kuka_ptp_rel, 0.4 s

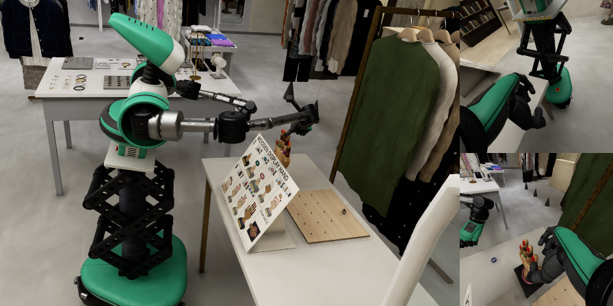R joints 103 16 -94 41 138 -68 -22, 633 -2 265, -37 35 -86, 65 76 3, 26, tips 16 19 106, 16 75 108, 6 44 74, -10 40 66, -21 39 59. L joints 62 51 -62 86 105 -109 -85, 393 260 80, -28 21 -94, 60 80 0, 20, tips 16 -22 106, 17 -70 107, 6 -43 73, -10 -41 65, -21 -40 59. Torso joints 230. Base. Camera 144 -1399 937, 15 86 -48, 99 -12 10

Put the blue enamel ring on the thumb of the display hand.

R: PTP_REL {A1 6.57, A2 14.25, A3 -2.87, A4 18.54, A5 -2.81, A6 5.70, A7 13.15}
R: GRIP(25.4)
L: PTP_REL {A1 10.36, A2 -18.16, A3 -13.69, A4 -20.21, A5 -1.89, A6 0.63, A7 -11.15}
L: GRIP(22.7)
L: SET_thumb({thumb_x -0.1, thumb_y 0.6, thumb_z -1.0})
L: SET_ring({ring_x 1.0, ring_y -0.3, ring_z 0.6})
L: SET_little({little_x -0.2, little_y 1.2, little_z 0.1})
